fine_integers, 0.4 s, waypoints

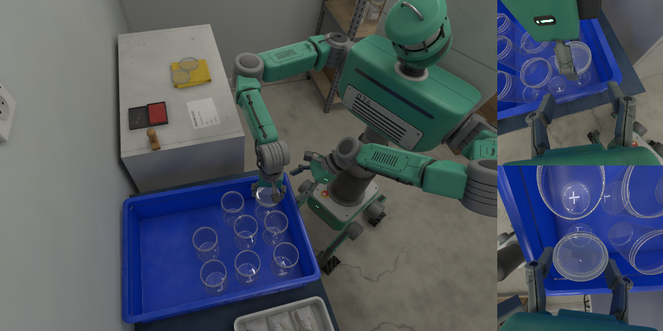R 541 -76 141, 1 1 -100, 70 -71 0, 79. L 462 -28 173, 55 -37 -75, -56 -83 0, 83. Base. Camera 932 238 1044, -38 -41 -83, -75 66 2
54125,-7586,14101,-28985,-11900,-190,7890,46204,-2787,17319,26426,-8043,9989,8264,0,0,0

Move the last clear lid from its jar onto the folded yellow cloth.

54068,-7728,14819,-27803,-14571,-72,6973,46349,-2779,17221,26431,-8040,9974,8262,-2,-3,-2
